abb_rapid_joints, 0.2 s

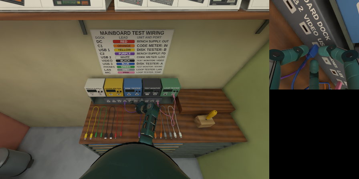R joints 18 15 79 41 -81 26, 599 -57 64, 76 -1 -65, 31 -87 38, 23, tips 0 -21 152, 15 9 151, -19 11 152. Torso joints 796. Base. Head 0 50. Camera 106 0 837, 64 0 -77, 0 -100 0
MoveAbsJ [17.7,14.7,78.7,40.6,-81.3,25.5], vmax, fine, tool0;
g_MoveTo 23.4;
Set_thumb [0.0,-20.8,152.4];
Set_index [15.3,8.8,151.2];
Set_middle [-18.6,10.7,152.5];
Set_torso [796.1];
Set_base [0.0,0.0,0.0];
Set_head [0.0,50.0];

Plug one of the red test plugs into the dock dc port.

MoveAbsJ [17.7,14.5,79.1,40.6,-81.4,25.6], vmax, fine, tool0;
g_MoveTo 25.7;
Set_thumb [0.0,-21.1,152.4];
Set_index [17.6,10.7,152.4];
Set_middle [-18.7,10.9,152.5];
Set_base [0.1,0.0,0.0];
Set_head [0.0,49.9];
